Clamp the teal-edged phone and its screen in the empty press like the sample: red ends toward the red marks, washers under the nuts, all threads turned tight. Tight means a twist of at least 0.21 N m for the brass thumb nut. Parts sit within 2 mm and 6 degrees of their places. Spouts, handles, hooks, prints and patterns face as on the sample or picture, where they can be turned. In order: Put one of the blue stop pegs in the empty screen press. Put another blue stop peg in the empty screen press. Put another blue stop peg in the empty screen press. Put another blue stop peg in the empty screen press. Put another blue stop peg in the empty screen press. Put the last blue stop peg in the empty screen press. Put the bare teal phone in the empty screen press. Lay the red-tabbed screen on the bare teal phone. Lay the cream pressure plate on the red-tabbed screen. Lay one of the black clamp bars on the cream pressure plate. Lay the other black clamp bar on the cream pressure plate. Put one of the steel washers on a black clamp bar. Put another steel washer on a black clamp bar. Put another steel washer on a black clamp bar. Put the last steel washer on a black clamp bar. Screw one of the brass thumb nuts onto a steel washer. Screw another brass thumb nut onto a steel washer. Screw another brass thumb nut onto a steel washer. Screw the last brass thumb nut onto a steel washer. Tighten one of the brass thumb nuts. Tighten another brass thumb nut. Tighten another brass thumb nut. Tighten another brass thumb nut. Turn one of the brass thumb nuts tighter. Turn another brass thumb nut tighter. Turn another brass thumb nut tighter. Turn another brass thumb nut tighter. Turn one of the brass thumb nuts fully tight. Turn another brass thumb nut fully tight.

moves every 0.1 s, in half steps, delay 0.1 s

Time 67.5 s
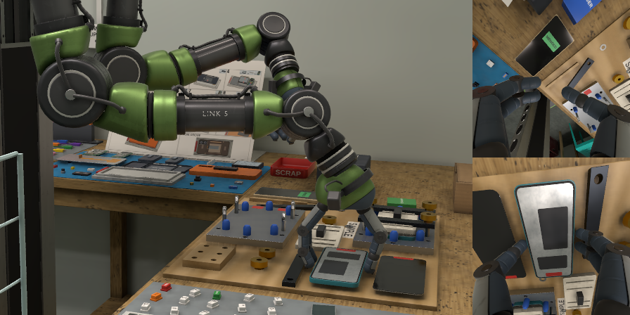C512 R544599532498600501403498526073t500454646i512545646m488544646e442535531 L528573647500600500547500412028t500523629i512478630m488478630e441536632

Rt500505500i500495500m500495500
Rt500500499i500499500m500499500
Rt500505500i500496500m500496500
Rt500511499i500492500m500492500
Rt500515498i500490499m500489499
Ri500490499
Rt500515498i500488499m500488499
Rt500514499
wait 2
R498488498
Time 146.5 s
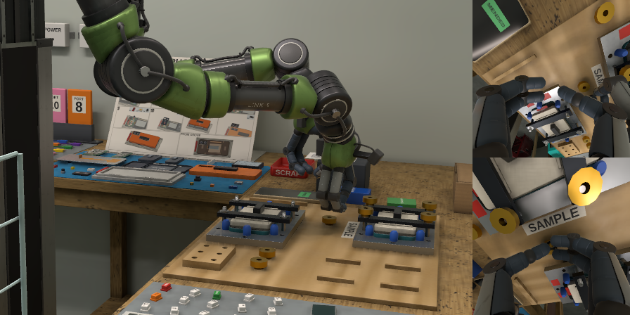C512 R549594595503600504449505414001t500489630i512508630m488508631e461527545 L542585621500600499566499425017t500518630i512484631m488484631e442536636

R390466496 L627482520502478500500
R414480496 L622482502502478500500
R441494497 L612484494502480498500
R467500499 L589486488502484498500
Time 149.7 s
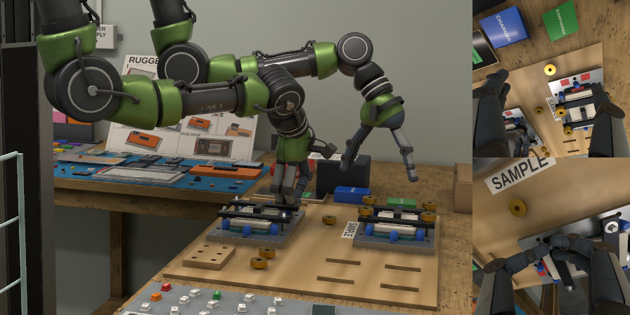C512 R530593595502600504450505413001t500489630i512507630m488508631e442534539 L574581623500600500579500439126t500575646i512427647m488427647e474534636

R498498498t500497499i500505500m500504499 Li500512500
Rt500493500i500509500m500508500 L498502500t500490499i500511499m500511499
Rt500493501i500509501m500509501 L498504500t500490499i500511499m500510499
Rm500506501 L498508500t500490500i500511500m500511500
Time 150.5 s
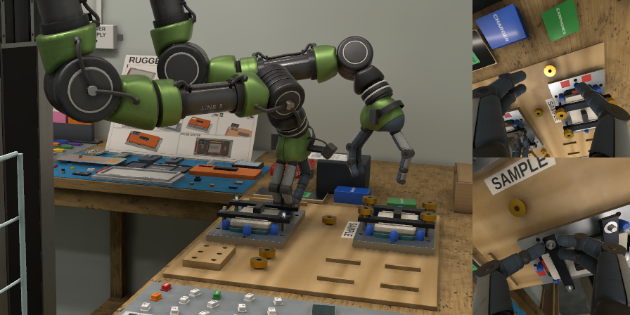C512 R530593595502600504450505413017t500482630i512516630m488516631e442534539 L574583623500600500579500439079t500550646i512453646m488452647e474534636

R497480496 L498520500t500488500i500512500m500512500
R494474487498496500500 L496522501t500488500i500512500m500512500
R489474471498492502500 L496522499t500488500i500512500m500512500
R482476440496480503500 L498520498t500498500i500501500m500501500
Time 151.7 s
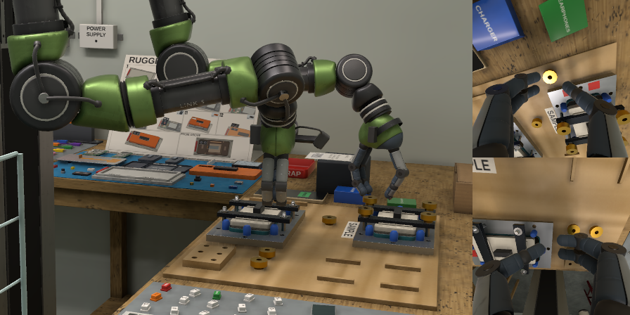C512 R518584556501600501491501400017t500482630i512516630m488517631e431536530 L574592623500600500579500439032t500525645i512476646m488475646e474534636

R465484382498460502500 Lt500501501i500499501m500500501
R471488407498468502500
R479490434498478500500
R488496463 Li500499500
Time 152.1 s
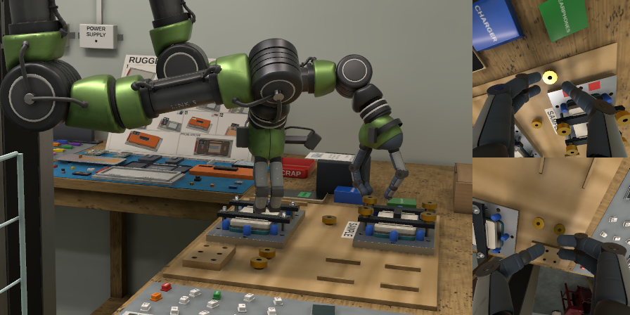C512 R513581538500600501513501401017t500482630i512516630m488517631e430537529 L574592623500600500579500439032t500525645i512476647m488476647e474534636

hold
hold
hold
R498498500
hold
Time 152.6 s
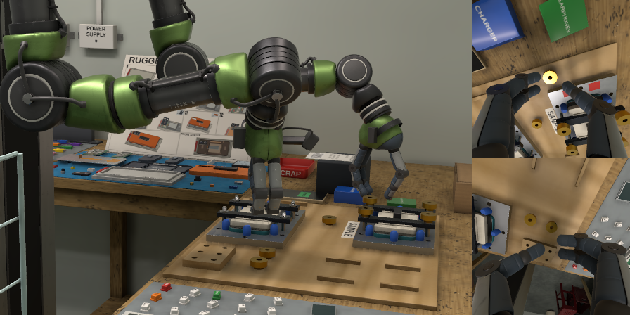C512 R512581534500600500516500401017t500482630i512516630m488517631e430536528 L574592623500600500579500439033t500526646i512475647m488476647e474534636

hold
L498506500
L498516500
L498528500
L498534500500498500500
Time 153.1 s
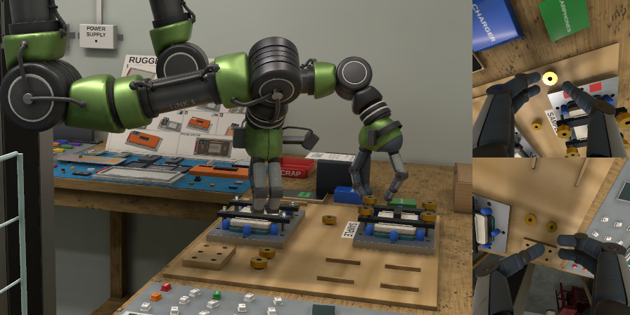C512 R512581535500600500516500401017t500482630i512516630m488517631e430536528 L574594623500600500579500439033t500526646i512475647m488476647e474534636

L498530500
L498522500t500495500i500505500m500505500
L498514500500500500500m500506500
Lt500494500i500505500m500506500
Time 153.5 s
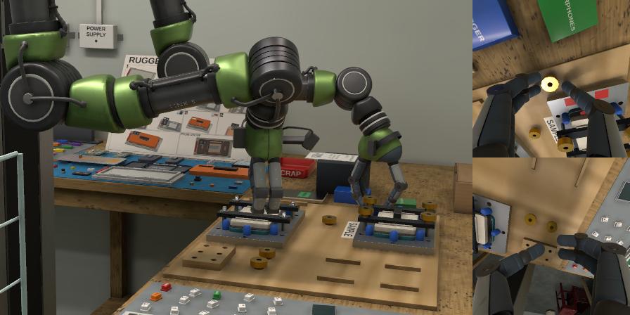C512 R512581535500600500516500401017t500482630i512516630m488517631e430536528 L574598623500600500579500439032t500525646i512476647m488476647e474534636

Lt500494500i500506500m500506500
L498500500t500494500i500505500m500506500
Lt500500499i500506500m500501500
Lt500497498i500502499m500504498
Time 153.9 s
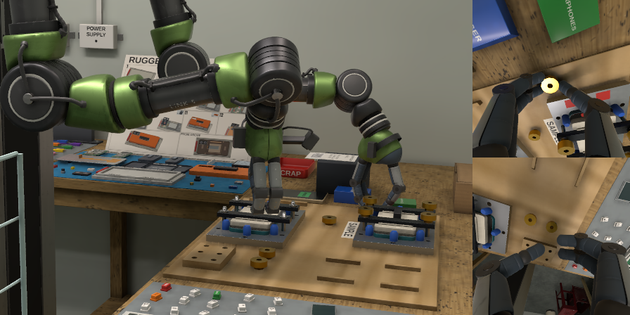C512 R512581535500600500516500401017t500482630i512516630m488517631e430536528 L574599623500600500579500439020t500519646i512482647m488482648e474534636

Lt500493497i500504498m500506497
Lt500490497i500504498m500507498
Lt500492498i500503499m500505499
Ri500501501
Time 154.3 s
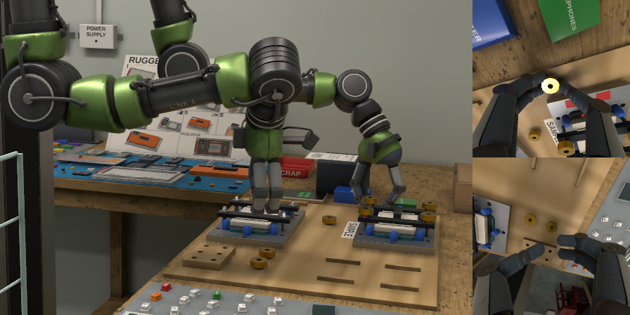C512 R512581535500600500516500401017t500482630i512516630m488517631e430536528 L574600623500600500579500439019t500519645i512483647m488482647e474534636

Rt500493507i500507507m500507506 Li500504499m500506498
Rt500475516i500524516m500524515
Rt500455517i500544517m500544517
Rt500454510i500550509m500550510
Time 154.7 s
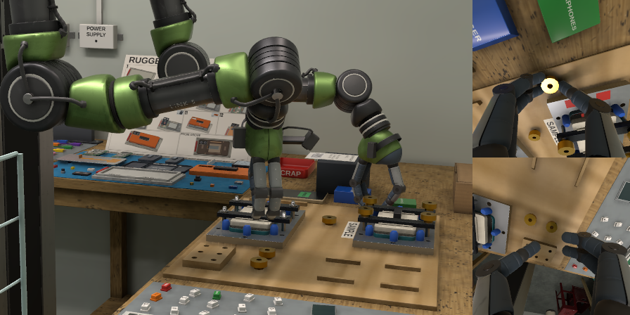C512 R512581535500600500516500401044t500469641i512529642m488529641e430536528 L574600623500600500579500439019t500519645i512482647m488482647e474534636

Rt500468502
Rt500484498i500519497m500519497
Rt500492498m500506498
hold
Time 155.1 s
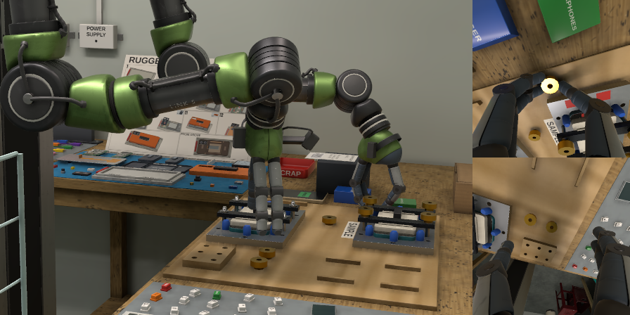C512 R512581535500600500516500401126t500429647i512573647m488573647e430536528 L574600623500600500579500439019t500519645i512482647m488482647e474534636

Rt500502499i500496500m500497500 L498496498
Rt500511500i500488500m500488500 L496488499
Ri500488500 L489476494
R498500500500498500500t500511499i500489499m500490499 L466462479i500505498m500507498
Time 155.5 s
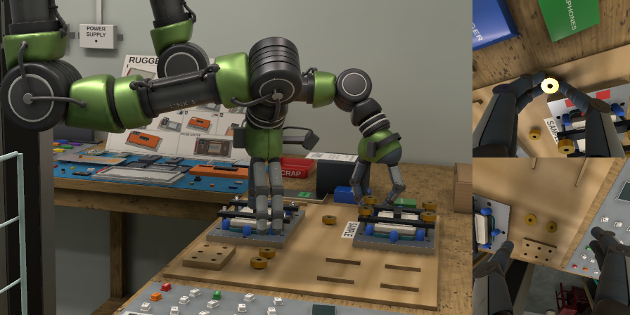C512 R512581535500600500516500401116t500433646i512566647m488566647e430536528 L574599623500600500579500439019t500519645i512482647m488482647e474534636

Rt500510499i500489499m500490499 L441454461t500493498
Rt500511500i500488500m500489500 L414454445
R498498498500498500500t500512500i500487500m500488500 L398454435t500492497i500505498m500508497
Rt500512500i500487500m500488500 L389458431t500491497i500506498
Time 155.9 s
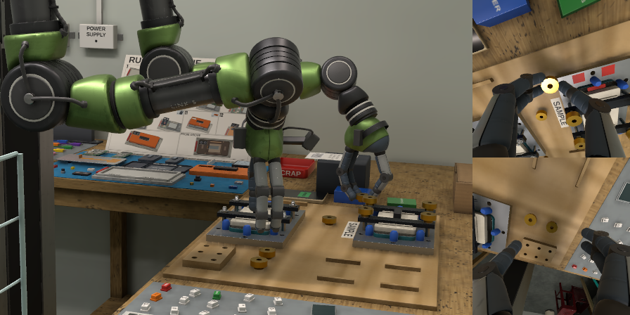C512 R512581535500600500517500401091t500445646i512552646m488554647e430536528 L564592616500600500579500439019t500519645i512483646m488482647e466536635

R498498500500498500500t500511500i500488500m500488500 L389458429
R498500500500496500500t500512500i500488500m500488500 L387460429
Rt500512500i500488500m500488500 L389462429
R498500500500496500500t500512500i500488500m500488500 L396472434
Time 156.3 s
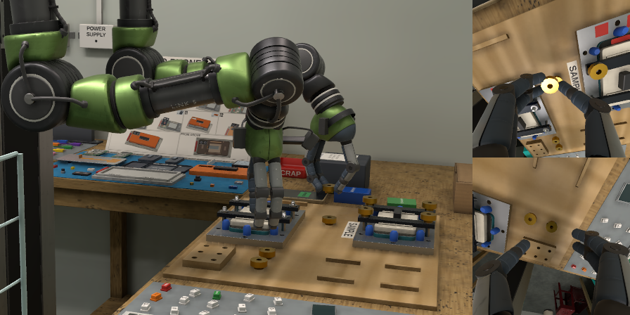C512 R512581534500600500518500402063t500459646i512538646m488540647e430536528 L545585604500600501579500439019t500519645i512483646m488482647e450537636

R498500500500496500500t500512500i500488500m500488500 L409488442
R498502500500494500500t500502500i500499500m500499500 L434508458
R500504500500494500500t500505499i500496500m500496500 L460520476
R500508502500494500500t500501500i500501500m500499500 L482520489
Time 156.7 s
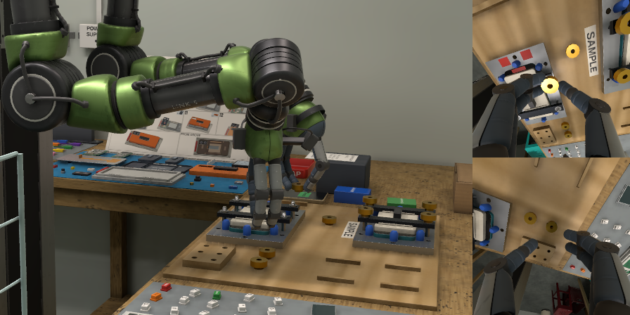C512 R512581534500600500521500402043t500470646i512528646m488530647e431536528 L531583595500600501579500439019t500519645i512483646m488482647e440536641

R500510502t500505499i500496499m500496499
R498514500500496500500t500502500i500497500m500497500
R498516500500496500500i500498500
R496518501t500504499i500497500m500496500
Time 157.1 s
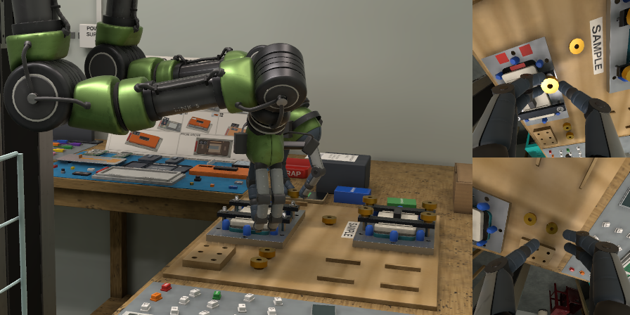C512 R512583535499600500524500403037t500473645i512526646m488527646e431536528 L530586594500600500579500439019t500519645i512483646m488482647e439536642

R498520500t500501500i500500501m500499500
R498522500500498500500t500504499i500497499m500497499
R498522500t500500501i500499500m500499500
R498520500500498498500t500504499i500497499m500496499
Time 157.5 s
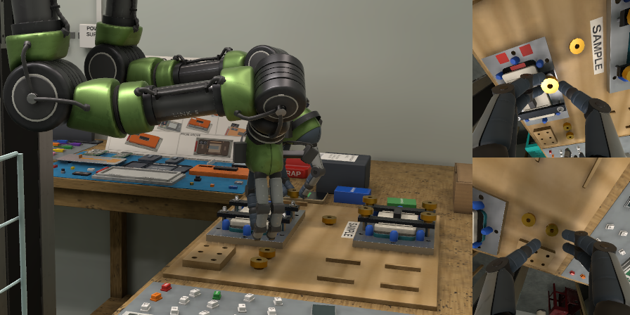C512 R512587535499600500525500403032t500476645i512524646m488525646e431536528 L530586594500600500579500439019t500519645i512483646m488482647e439536642

R498518500t500499501i500501501m500500501 L498498500
R498516500
R498514500
R498512500
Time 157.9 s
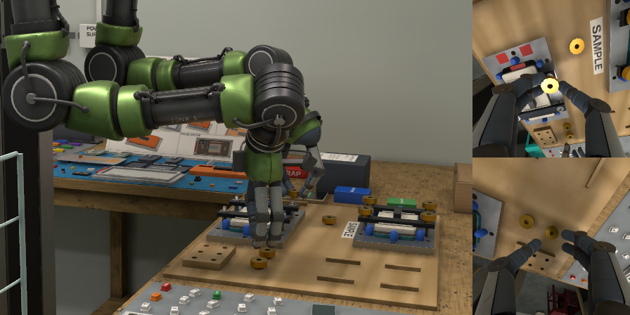C512 R512590535500600500526500403031t500476645i512524647m488524647e431536528 L530586594500600500579500439019t500519645i512483646m488482647e439536642

R498510500t500499500
hold
hold
R498500500
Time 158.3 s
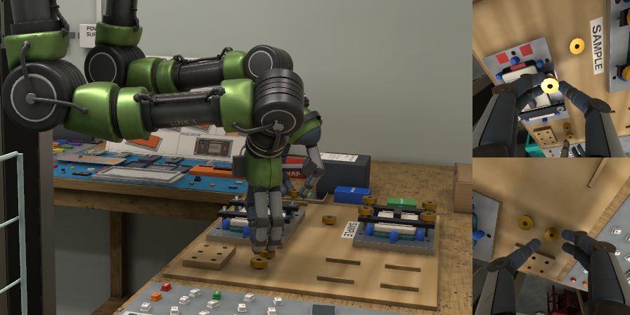C512 R512592535500600500526500403033t500474645i512524647m488524647e431536528 L530586594500600500579500439019t500519645i512483646m488482647e439536642

R498500500
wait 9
L498500502
hold
hold
hold
R498508500 L496504503
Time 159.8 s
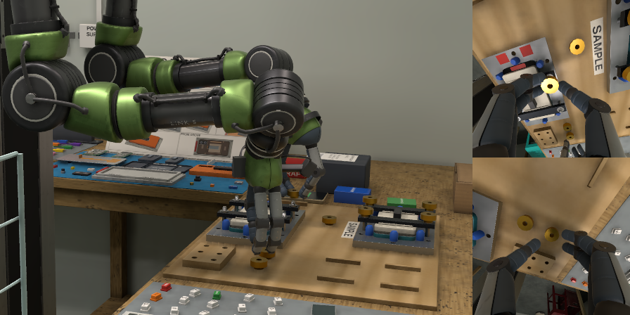C512 R512592535500600500526500403033t500474645i512524647m488524647e431536528 L530586594500600500579500439019t500519645i512483646m488482647e439536642

R498516500 L496510503
R498528500 L496516503
R498534502 L498514500500502500500
R498532502 L498510500500508500500
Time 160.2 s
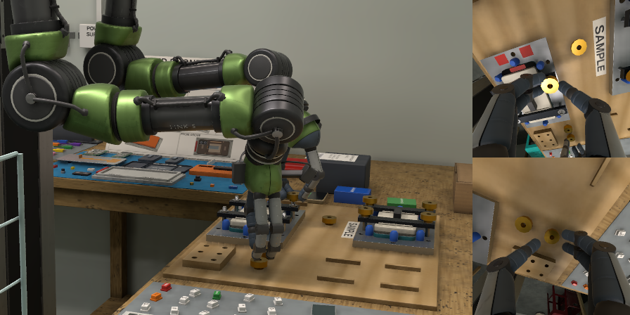C512 R512594535500600500526500403033t500474645i512524647m488524647e431536528 L530587595500600500579500439019t500519645i512483646m488482647e438536642

R498524500t500504500i500495500m500495500 L498504500498516498500
R498514500t500505500i500494500m500494500 L498502500498544500500
R498508500t500505500m500494500 L498502500500572500500
Rt500505500i500494500m500494500 L498502500500592500500
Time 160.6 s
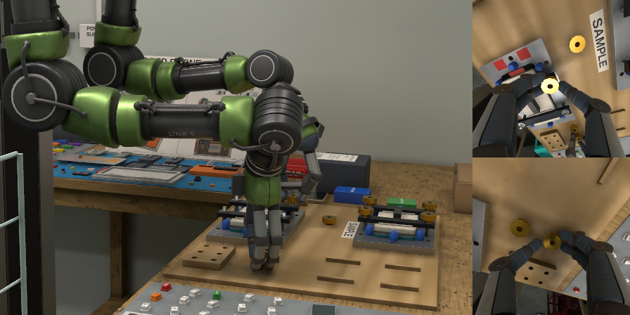C512 R512599535500600500526500403026t500478645i512520647m488520647e431536528 L530588595500600500569500428019t500519645i512483646m488482647e438536642

Rt500505500i500494500m500494500 L496500501500602500500
Rt500501500i500499500m500494500 L496500501498606500500
Rt500503499i500497499m500497499 L496502501498606500500
Rt500506497i500495497m500496497 L498500500498606500500
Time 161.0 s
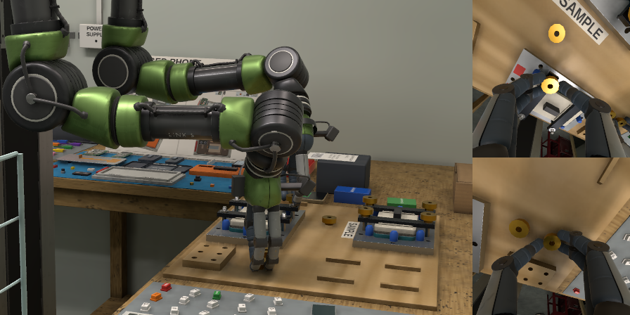C512 R512599535500600500526500403021t500480646i512518648m488517648e431536528 L530588595500600501527501404019t500519645i512483646m488482646e443536639

Ri500495498 L498500500498606500500
Rt500507498i500494498m500495498 L498500500500606500500
L498500500500600500500
L498500500500572502500
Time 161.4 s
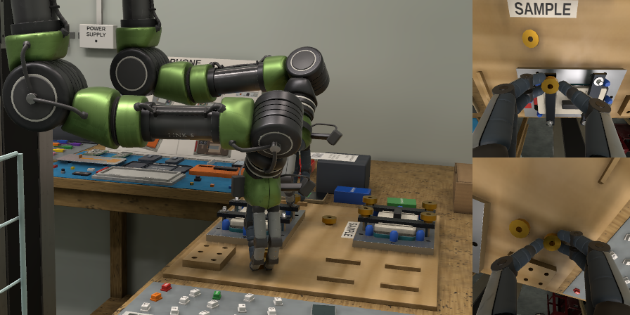C512 R512600535500600500526500403020t500481645i512518647m488517646e431536528 L529588595501600500459500409019t500519645i512483646m488482646e452537636

hold
hold
L498500500500504500500
hold
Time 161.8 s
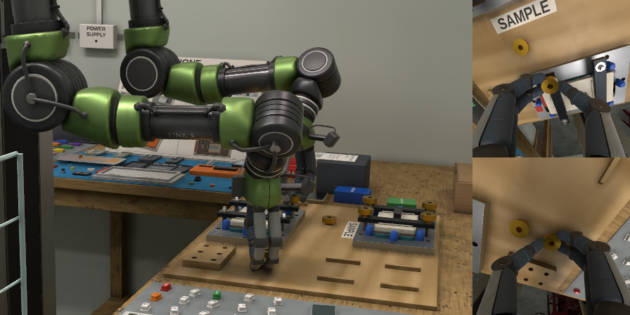C512 R512599535500600500526500403020t500481645i512518647m488517647e431536528 L529588595500600500439500421019t500519645i512483646m488482646e458536634

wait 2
Lt500496499i500503499m500504499
Lt500499500i500501500m500501500
Lt500502500i500498500m500499500
R498496500 L498498500t500503500i500497500m500497500
R500486502 L498496500i500497500
R501474508 L498492500t500502500m500498500
R508460535 L498486500m500498500
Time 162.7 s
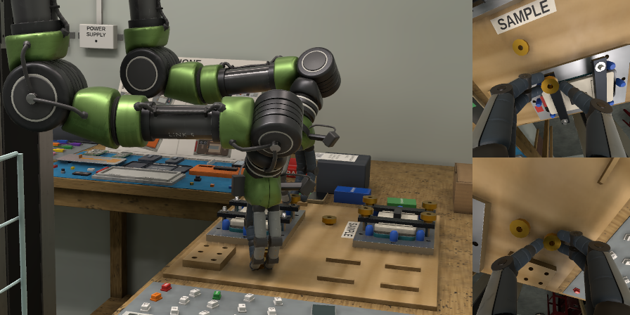C512 R512599535500600500526500403020t500481645i512518647m488517647e431536528 L529588595500600500439500421024t500522645i512480646m488480647e458537634

R517452564 L498480502500498500500t500503500i500496500m500496500
R526450595 L505476505500490500500t500503500
R530454613 L513474508500478500500
R532458622 L531474513500458500500
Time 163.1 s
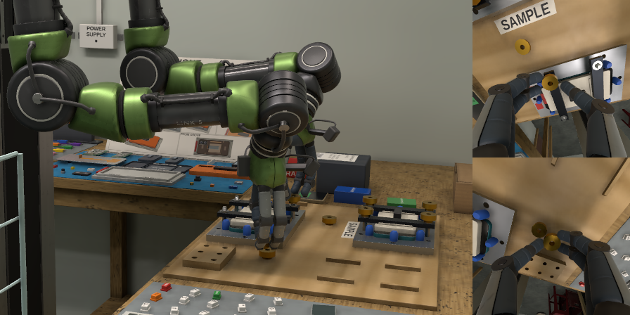C512 R514593541500600500526500403020t500481645i512518647m488517647e433536529 L529586595500600500439500421029t500524645i512478646m488477647e458536634

R534460624 L546474519500438500500
R532466620t500508497 L556474523500420500500
R530476611i500493498m500494498 L561476527500412500500
R521492582t500509497i500492498 L561476527500412498500
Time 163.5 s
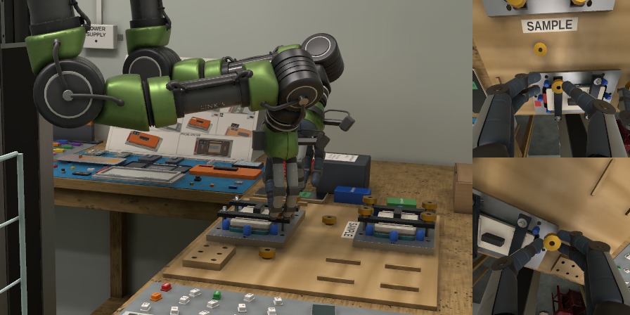C512 R521585564500600499526499403020t500481645i512518647m488517647e440535532 L536582598499600500467500405032t500525646i512476646m488475647e459536634

R512506551m500493498 L557478525500418498500
R504510524 L544482519500436498500
Rt500506498i500494498m500495499 L530486511500454498500
R498502502 L515492506
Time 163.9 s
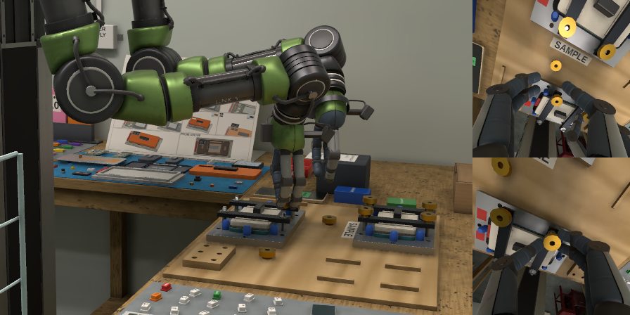C512 R524585575500600500526500403019t500481645i512518647m488517647e445534535 L545578602499600500511500401033t500525646i512476646m488475647e460536635

hold
L500498500500496500500
L498498500
hold
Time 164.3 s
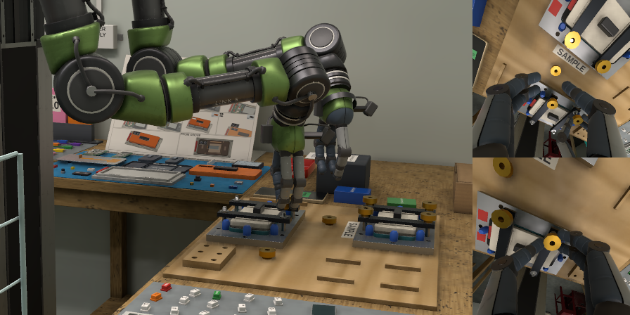C512 R524586575500600500526500403019t500481645i512518647m488517647e445534535 L548577603500600499525500403033t500525646i512476646m488475647e460536635

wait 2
R497504496
R497510496
R497514496
R498512498500502500500
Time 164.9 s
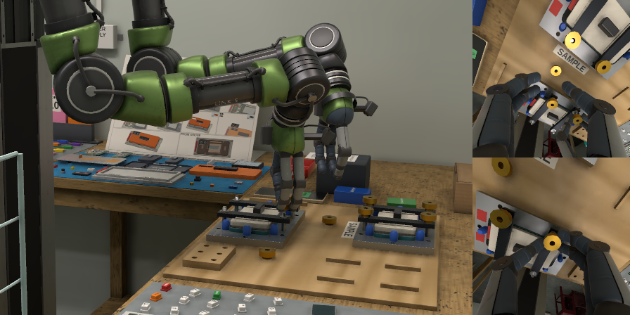C512 R524587575500600500526500403019t500481645i512518647m488517647e445534535 L548577603500600499526500403033t500525646i512476646m488475647e460536635

R500508498500506500500
R498504498500516500500
R498500500500542500500
R498500500500572500500
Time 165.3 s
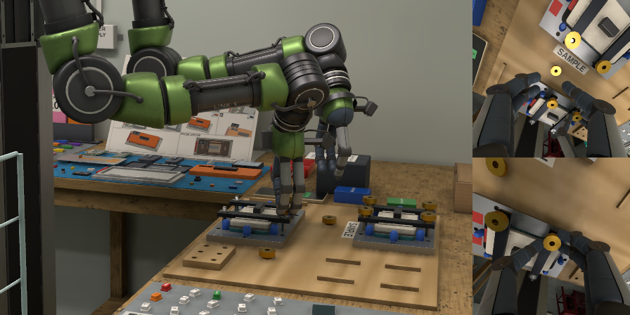C512 R524588575500600500522500403019t500481645i512518647m488517647e444534535 L548577603500600499526500403033t500525646i512476646m488475647e460536635

R500500500500592500500
R500500500500600500500
R500500500500602500500t500508498i500493498m500494498
R500500498500604498500
